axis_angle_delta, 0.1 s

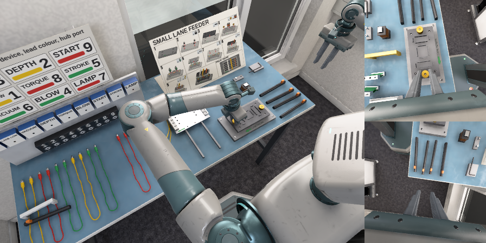R 449 -596 1038, -1 0 -100, 100 -1 -1, 32. L 449 -129 922, 0 -30 -96, -100 -1 0, 23. Base. Camera 96 315 1775, 47 -23 -85, -50 -87 -4

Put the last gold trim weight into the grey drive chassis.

right position: 0.0 0.0 0.0
left position: 0.0 0.0 -0.5; gripper: 0.0
base: 0.0 0.0 0.0
